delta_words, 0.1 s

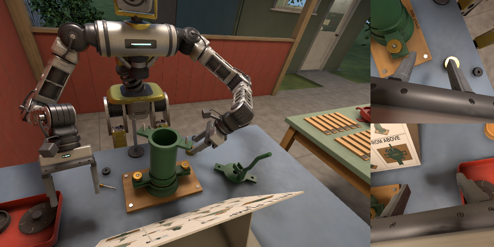R -236 458 276, 26 80 -54, -90 0 -43, 88. L 90 459 508, -59 80 10, 18 1 98, 58. Base. Camera 570, 6 58 81, 99 -11 0

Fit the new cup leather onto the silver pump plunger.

R left 39 down 15 near 53 tipnear 1 cw 6 L right 9 down 16 away 40 ccw 19 tipleft 2 B500500500
